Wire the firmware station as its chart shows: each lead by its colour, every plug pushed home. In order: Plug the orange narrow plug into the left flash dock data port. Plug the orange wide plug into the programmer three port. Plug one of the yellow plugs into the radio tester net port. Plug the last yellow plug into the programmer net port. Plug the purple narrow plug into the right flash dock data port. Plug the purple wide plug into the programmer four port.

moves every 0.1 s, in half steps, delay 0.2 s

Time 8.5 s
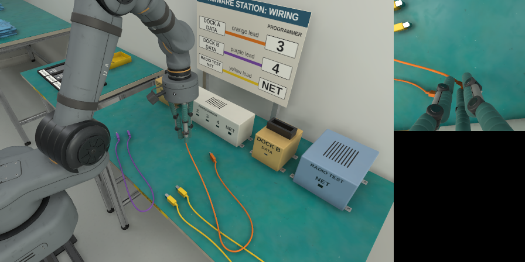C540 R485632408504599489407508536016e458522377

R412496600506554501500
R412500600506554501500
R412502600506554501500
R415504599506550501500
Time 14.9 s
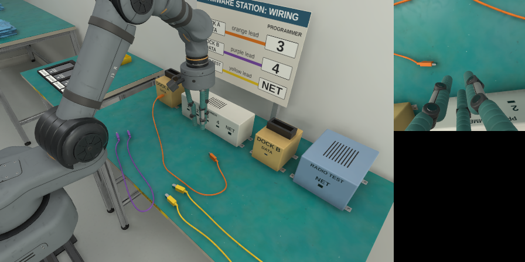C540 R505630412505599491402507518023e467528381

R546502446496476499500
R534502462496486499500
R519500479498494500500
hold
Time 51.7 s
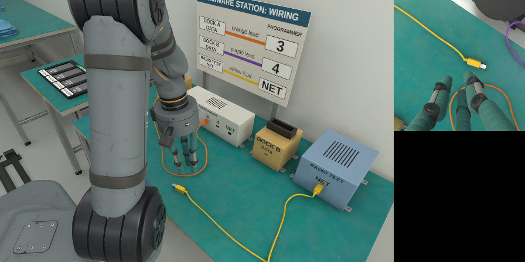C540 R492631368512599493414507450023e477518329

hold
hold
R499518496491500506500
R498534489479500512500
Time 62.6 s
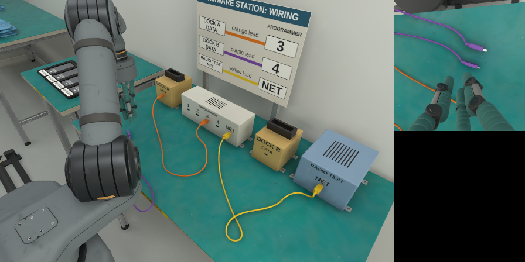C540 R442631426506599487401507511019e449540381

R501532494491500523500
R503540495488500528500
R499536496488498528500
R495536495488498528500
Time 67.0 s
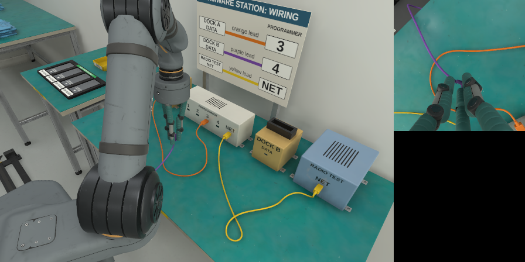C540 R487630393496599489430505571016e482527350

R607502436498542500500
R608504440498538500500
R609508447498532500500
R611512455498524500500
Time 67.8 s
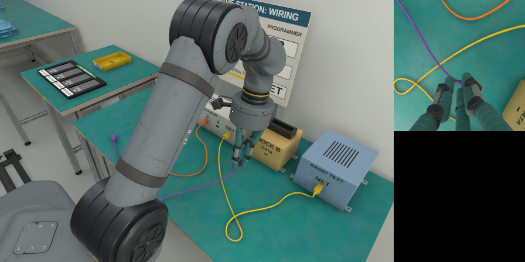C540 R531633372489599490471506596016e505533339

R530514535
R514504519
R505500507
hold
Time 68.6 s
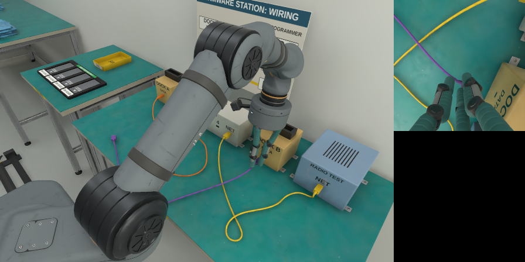C540 R542638380490599490472507596016e512543347

R515502515
R509502506
R504504501
R504506501
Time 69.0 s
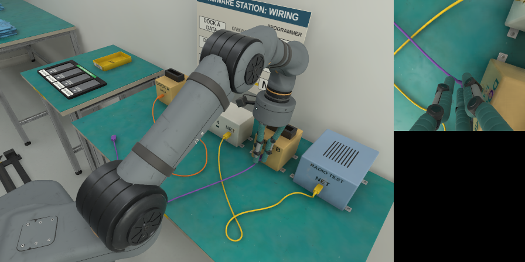C540 R546638384490599490475507596016e515547351

R506508501
R505504503
R505498505
R509498508
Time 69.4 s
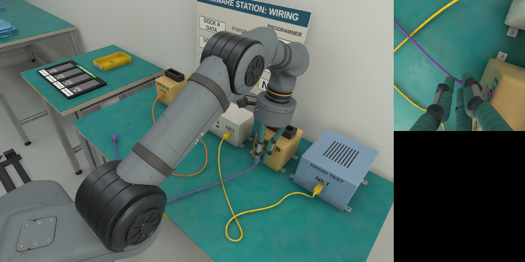C540 R546639384490599490475507596016e515548351

R514498513
R519498518
R522498521
R520500520
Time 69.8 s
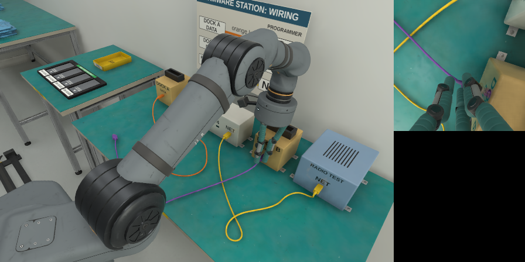C540 R547639385488599489475508597016e516551353

R521500519
hold
R519500516
R509500508
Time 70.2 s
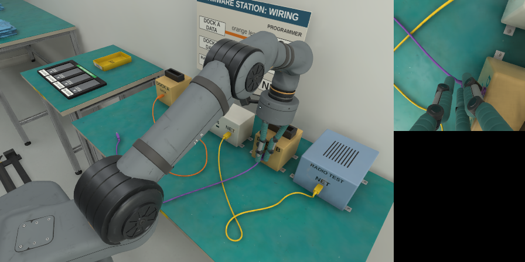C540 R547639386487598488475508597016e517553355

R500500500
R496500497
R495500495
hold
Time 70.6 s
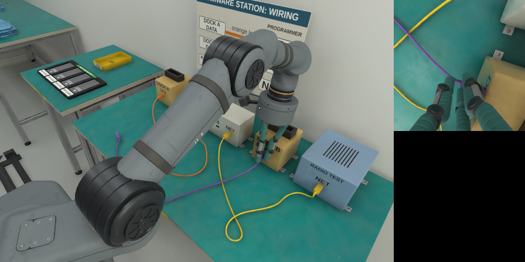C540 R548639386490599490475507596016e516550353

hold
R493498494500500502510
hold
hold
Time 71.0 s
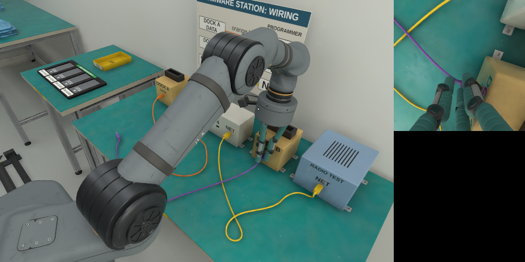C540 R547639386491599491474507596016e515548352

hold
hold
R498492498
R497480495
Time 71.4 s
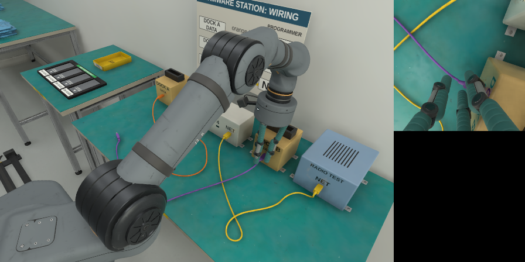C540 R547639385490599491474507596026e515548351

R493466493
R483460492498500502497
R457464501
R427474516e456466493
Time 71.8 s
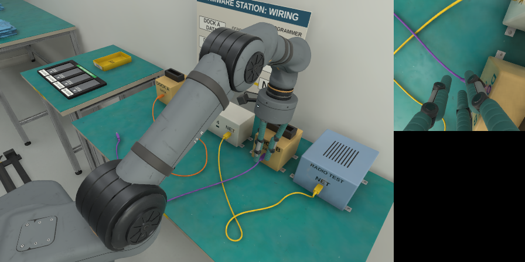C540 R546635384490599491474506596026e514545350

R400482529500492500500
R387490536502484500500
R379496543502474500500
R381498543500466500500
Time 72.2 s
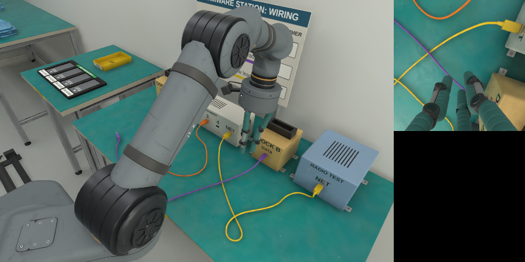C540 R529628388491599490470507595023e502536349

R379500543500458500500
R379500543502452500500
R381502543502450500500
R383502545500448500500
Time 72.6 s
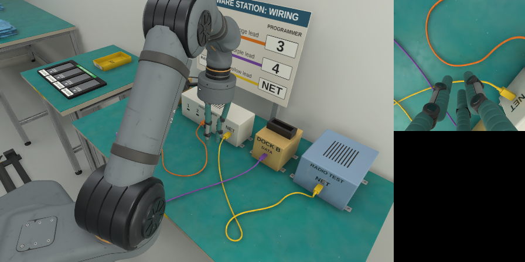C540 R506628395494599489450506586023e490532353

R381504545500448500500
R379504545500446502500
R381504543498448502500
R383504545498452500500e430522541
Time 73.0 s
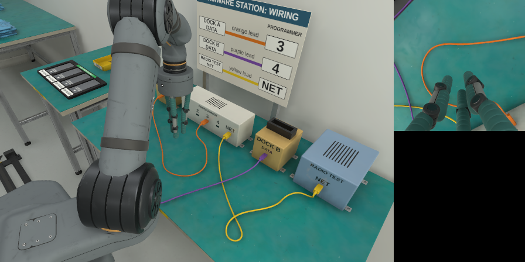C540 R480629405499599489421506561023e475531360

R385506544498456500500e428520542
R390506541498460502500e430520541
R401504537500468502500
R418504530500476500500
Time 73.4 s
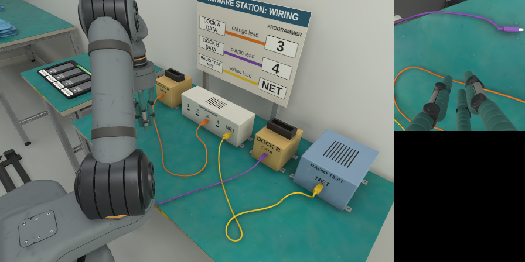C540 R452630415504599487403507524023e456535371

R440502523500484500500
R458504516500492500500
R480502510500496502500
R493500503
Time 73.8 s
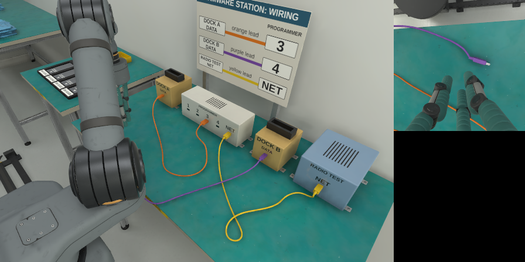C540 R437630420506599487401507509023e447538376

hold
hold
hold
hold
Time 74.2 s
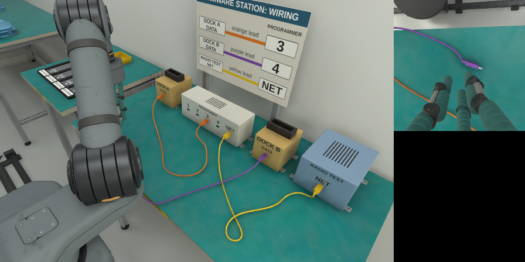C540 R434630421506599487400507507023e445539377

R500516498496500511500
R499532496489500522500
R503538496486500528500
R499534496486500530500
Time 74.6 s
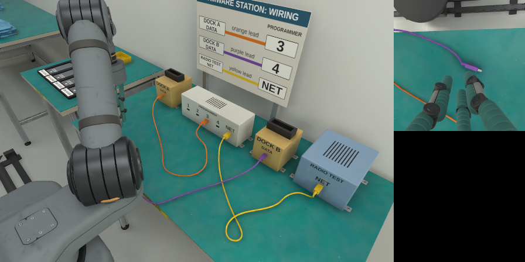C540 R434633421501599484400502507023e447539378

R496532497488500530500
R496536497488500528500
R498540498492500519500
R500538500
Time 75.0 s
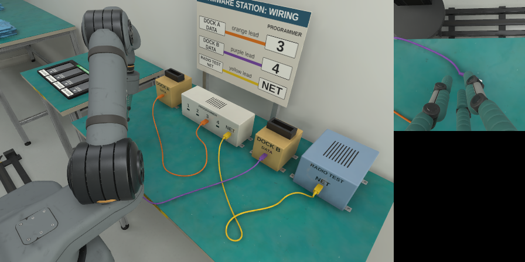C540 R433640420480594474402481508023e454547384

R500526498
R498512498
R493506496
R487506493
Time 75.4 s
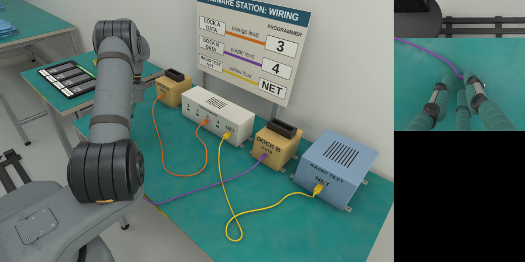C540 R433647420474592472403475508023e457553388

R483508492501500496500
R485512493504500493500
R489512496508500481500
R489508496512500470500
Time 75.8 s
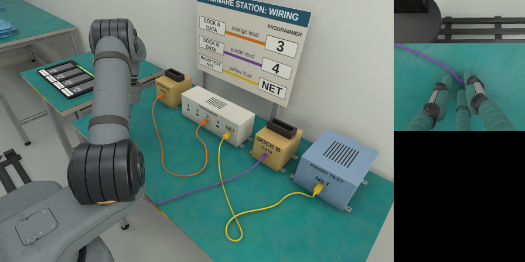C540 R430647418475593473403476508023e455552387

R483510492519500459500
R480512490519500457490
R483512492511500474490
R487512495502498492477
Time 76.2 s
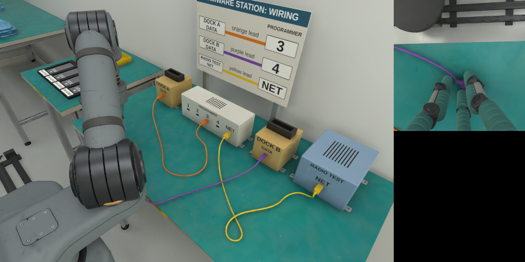C540 R428648417503599486400504508023e443545380

R498506500
hold
hold
R498500498
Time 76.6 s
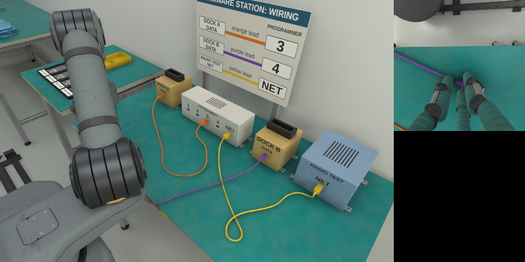C540 R427649417506599488400507507021e440545379

R500494498
R500484498
R500472500
R500464500
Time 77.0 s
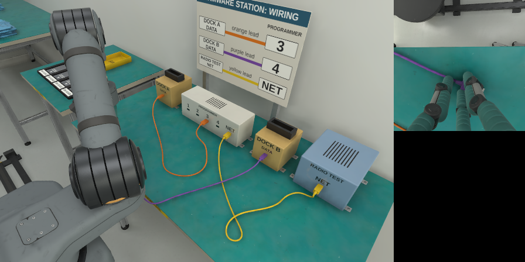C540 R427648417506599487400507507020e440545379

R500476500
hold
hold
R523480499502510500500
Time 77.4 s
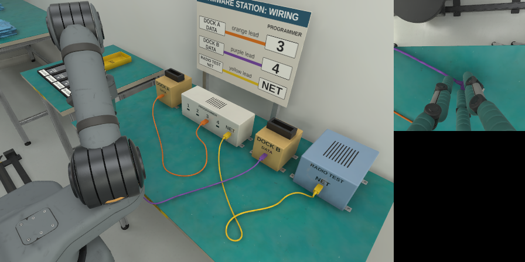C540 R427643417506599487400507507020e441542378

R548460495502520500500
R580450488502536500500
R602456482502548500500
R615466476504560501500e582476458
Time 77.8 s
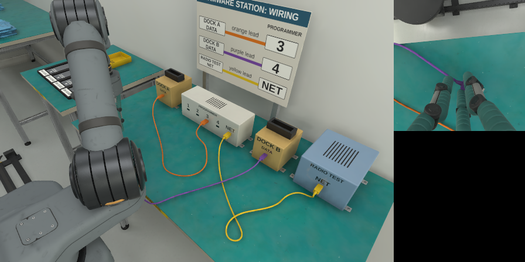C540 R436636416504599488403507521020e448537374

R620478471502568500500e583482456
R622488470502570500500e580488459
R622496470500572500500e577492461
R624502472500570500500e575500470
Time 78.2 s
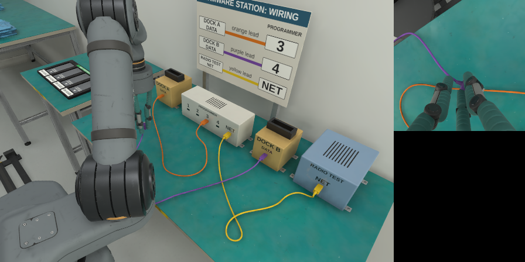C540 R458631411499599490420505559020e461533366

R623506476500562500500e573510480
R621514488498554500500
R614520501498544500500
R591528523500524500500
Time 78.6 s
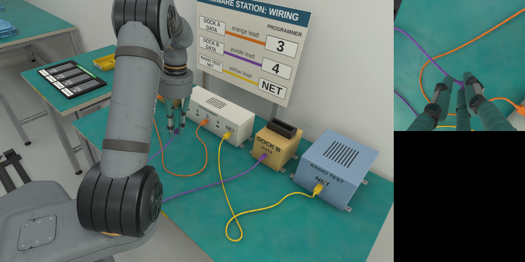C540 R488632406493599491462506592020e482534360

R568534538500508498500
R545526542
R530514535
R516504520
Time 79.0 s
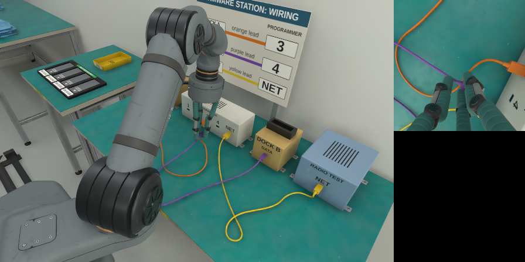C540 R504638412491599491473507596020e491543367

hold
hold
hold
hold
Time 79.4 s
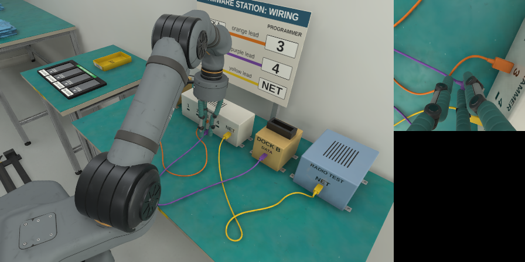C540 R506638414492599492473506596020e492545369

R511502515500502500500
R523502525
R524504523
R515502515
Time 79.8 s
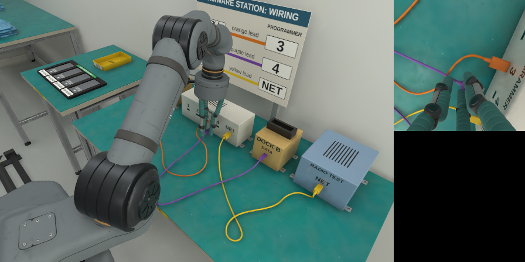C540 R507638416492599492473506596020e492546370

R509500508
R504504501
R502506500
R504506501
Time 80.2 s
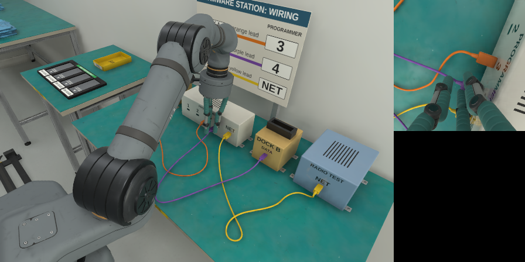C540 R510639419492599492473506596021e493550373

hold
R505502505
R508500510
R514500513
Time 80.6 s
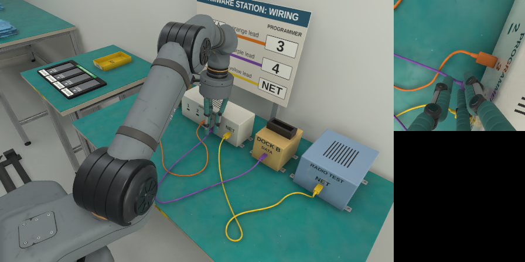C540 R510639419492599492473506596020e494550373

R520500520
R524500523
R522500523
R519502518
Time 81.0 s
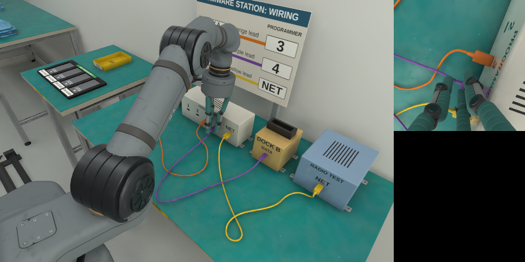C540 R512639421490599490474507596020e495554377

hold
hold
R510502510
R502502500
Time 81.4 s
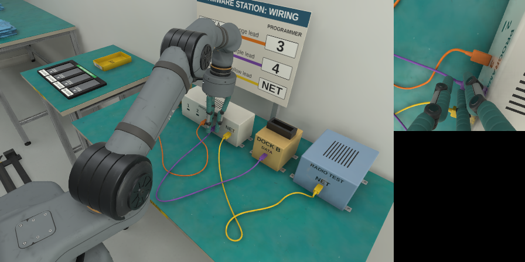C540 R512639421490599489474508596020e495555377

R498500498505500497500
R496500497
R495500497
hold
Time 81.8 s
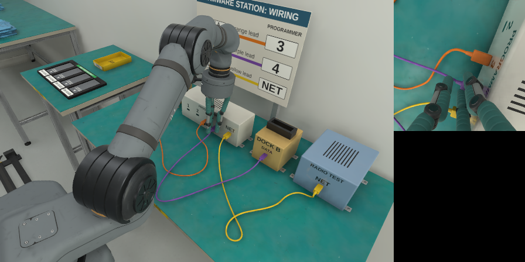C540 R512639421492599492473506596020e494551375

hold
R495498497500500502510
hold
R498500498
